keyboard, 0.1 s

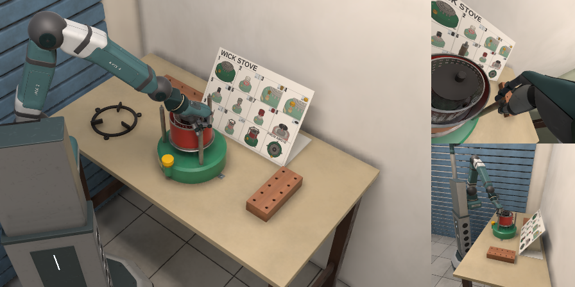R -51 1192 1277, 3 100 1, 98 -4 20, 0, tips 5 40 125, 24 55 125, 7 44 70. Base. Camera 1427, 0 70 71, 100 0 0

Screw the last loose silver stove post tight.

-
